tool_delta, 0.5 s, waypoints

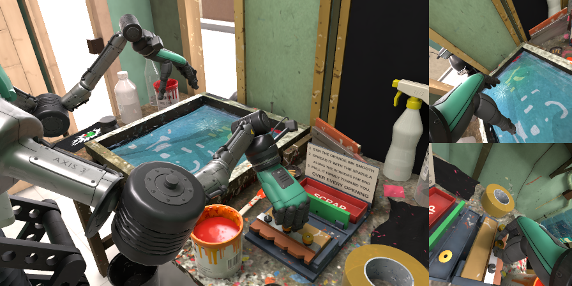R 122 519 526, -2 100 1, 60 2 -80, 6, tips 16 31 124, 16 61 125, 7 43 70, -10 40 62, -20 39 55. L -132 363 930, 0 100 0, -81 0 -59, 96, tips 15 12 123, 21 -106 124, 4 -106 125, -13 -107 122, -28 -104 102. Base. Camera 597, -3 51 86, 100 7 0

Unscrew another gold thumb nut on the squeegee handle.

R497502500499500374494t500511496i501490497m500500494r500501495l500501497 L501500500500500500500 B500500500
